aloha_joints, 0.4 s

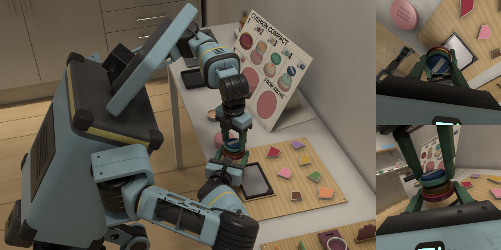R joints -56 133 53 134 125 44 130, 457 -36 80, 57 82 0, 82 -57 -1, 70. L joints 141 7 -96 92 109 -86 114, 454 -38 123, 0 0 -100, 50 -86 0, 58. Torso joints 341. Base. Camera 74 -1259 1196, 15 77 -61, 97 -23 -5
[2.462, 0.127, -1.668, 1.612, 1.903, -1.507, 1.986, 0.53, -0.981, 2.321, 0.930, 2.334, 2.181, 0.763, 2.262, 0.64, 0.341, 0.000, 0.000, 0.000]

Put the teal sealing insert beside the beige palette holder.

[2.499, 0.293, -1.638, 1.712, 1.931, -1.564, 1.933, 0.44, -0.980, 2.321, 0.931, 2.334, 2.181, 0.762, 2.263, 0.55, 0.341, 0.000, 0.000, 0.000]
